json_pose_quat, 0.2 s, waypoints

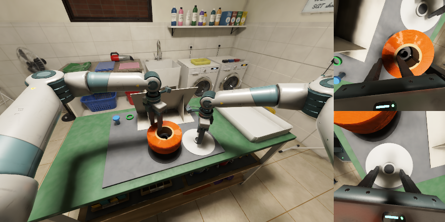R 605 -149 58, 0 0 -100, 99 -13 0, 76. L 583 104 148, 0 -1 -100, -64 -76 1, 52. Base. Camera 144 7 599, 79 7 -62, 9 -100 0
{"right": {"position": [0.605, -0.149, 0.058], "rotation": [0.002, -0.753, -0.658, 0.000], "gripper": 0.076}, "left": {"position": [0.583, 0.104, 0.148], "rotation": [0.005, 0.939, -0.343, 0.001], "gripper": 0.052}, "base": [0.000, 0.000, 0.000]}

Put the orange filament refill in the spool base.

{"right": {"position": [0.604, -0.149, 0.058]}, "left": {"position": [0.582, 0.103, 0.131], "rotation": [0.014, 0.939, -0.344, -0.002], "gripper": 0.042}}
